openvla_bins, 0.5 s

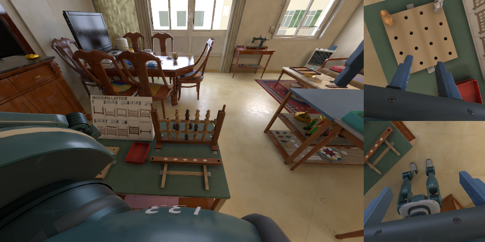R 305 -47 165, 0 76 65, 86 34 -39, 110. L -446 121 583, -36 55 76, 54 -54 65, 38. Base. Head 31 41. Camera 661, 0 -76 -65

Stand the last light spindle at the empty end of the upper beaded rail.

128 128 128 128 128 128 255 45 175 130 128 89 94 89 128 128 128 128 128
